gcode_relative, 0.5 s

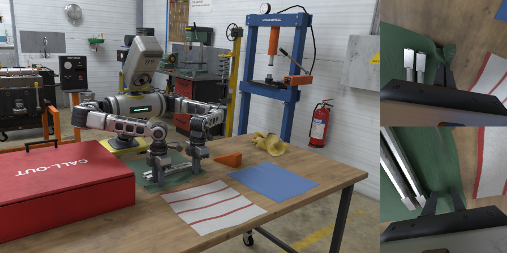R 503 -119 13, 0 0 -100, 100 0 0, 33. L 494 70 16, 0 0 -100, 100 0 0, 2. Base. Camera 1460 -672 573, -78 56 -28, 57 82 5

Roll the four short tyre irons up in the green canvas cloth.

T1 G91 G1 X7.2 Y0.2 Z8.1 A0.0 B0.0 C0.0 S52.5
T2 G91 G1 X0.0 Y0.0 Z0.0 A0.0 B0.0 C0.0 S0.0
